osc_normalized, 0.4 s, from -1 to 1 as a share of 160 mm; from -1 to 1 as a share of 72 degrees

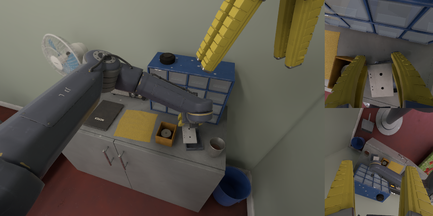R 351 -101 553, 0 0 -100, -22 98 0, 110. L 614 -62 84, 48 7 -87, 13 -99 -1, 60. Camera 101 9 687, 70 8 -71, 11 -99 0

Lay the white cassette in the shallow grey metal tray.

[0.000, -0.001, 0.000, 0.000, 0.000, 0.000, -1.00, 0.003, -0.112, -0.195, -0.001, -0.002, 0.010, 0.07]
